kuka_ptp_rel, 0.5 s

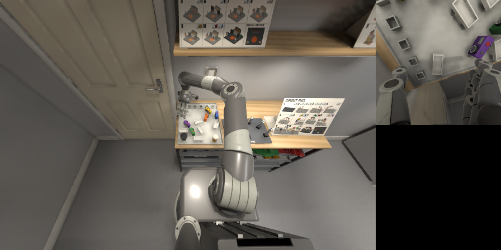R joints 14 79 59 64 143 -84 87, 723 168 79, -6 2 -100, -93 37 7, 152, tips 0 -89 178, 30 94 177, 0 88 179, -30 91 180. Torso joints 879. Base. Camera 10 156 896, 55 -1 -84, -1 -100 0

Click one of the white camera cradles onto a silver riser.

PTP_REL {A1 0.56, A2 -1.22, A3 -0.45, A4 2.68, A5 -2.18, A6 2.40, A7 1.06}
GRIP(134.4)
SET_thumb({thumb_x 0.0, thumb_y 11.6, thumb_z -0.3})
SET_index({index_x 0.0, index_y -11.9, index_z 0.0})
SET_middle({middle_x 0.0, middle_y -13.9, middle_z 0.4})
SET_ring({ring_x 0.0, ring_y -17.5, ring_z 1.6})
